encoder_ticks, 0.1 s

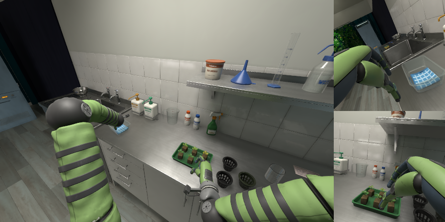R joints -10 42 43 140 33 -78 -23, 476 146 189, 50 50 -71, 82 0 58, 22, tips 16 14 146, 15 69 144, 6 34 80. L joints 39 16 -3 103 64 -38 -48, 506 799 181, 21 39 -90, -13 -90 -42, 28, tips 16 -9 146, 15 -73 144, 6 -33 82. Torso joints 515. Camera 50 49 745, 74 45 -49, 52 -85 0
1931,2524,2541,3639,2423,1162,1791,22,16,14,146,15,69,144,6,34,80,2491,2228,2016,3224,2773,1619,1499,28,16,-9,146,15,-73,144,6,-33,82,515

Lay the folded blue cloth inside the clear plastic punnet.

done
